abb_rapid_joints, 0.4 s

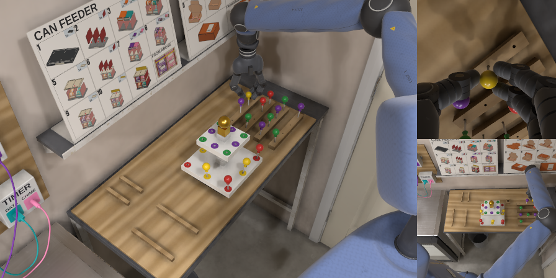R joints 111 18 -130 69 -70 27 -120, 962 -216 90, -1 -8 -100, -20 -98 8, 16, tips 0 -20 177, 15 18 179, -15 19 178. Torso joints 680. Base. Camera -127 400 1091, 65 -27 -71, -38 -93 1
MoveAbsJ [110.6,17.8,-129.8,68.8,-69.7,27.0,-119.8], vmax, fine, tool0;
g_MoveTo 15.8;
Set_thumb [0.0,-19.8,177.5];
Set_index [15.2,18.1,179.0];
Set_middle [-15.2,19.0,178.5];
Set_torso [680.3];
Set_base [0.0,0.0,0.0];

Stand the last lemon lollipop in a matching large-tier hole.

MoveAbsJ [110.8,17.8,-129.8,68.8,-69.8,27.2,-119.9], vmax, fine, tool0;
g_MoveTo 0.3;
Set_thumb [0.0,-9.2,172.4];
Set_index [15.2,9.6,175.0];
Set_middle [-15.2,12.9,175.5];
Set_base [-0.1,0.0,0.0];
